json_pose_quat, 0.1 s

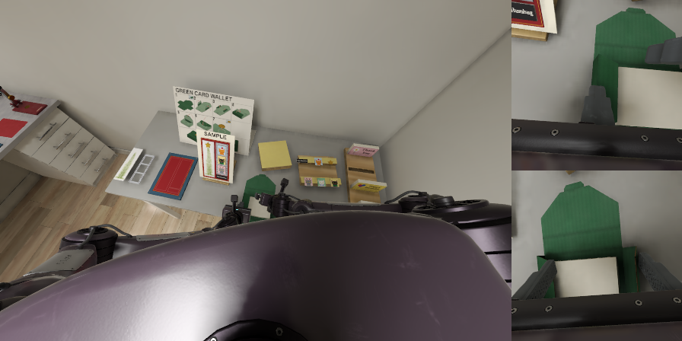R 352 -125 64, 46 5 -89, -37 -90 -25, 110. L 354 4 46, 60 -25 -77, -38 -93 0, 0. Base. Camera 115 -14 821, 46 -10 -88, -20 -98 0
{"right": {"position": [0.352, -0.125, 0.064], "rotation": [0.079, -0.947, 0.214, -0.225], "gripper": 0.110}, "left": {"position": [0.354, 0.004, 0.046], "rotation": [0.068, 0.922, -0.180, 0.336], "gripper": 0.000}, "base": [0.000, 0.000, 0.000]}

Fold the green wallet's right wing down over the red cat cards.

{"right": {"position": [0.358, -0.113, 0.065], "rotation": [0.080, -0.953, 0.213, -0.199]}, "left": {"position": [0.356, 0.005, 0.042], "rotation": [0.065, 0.922, -0.179, 0.336]}}
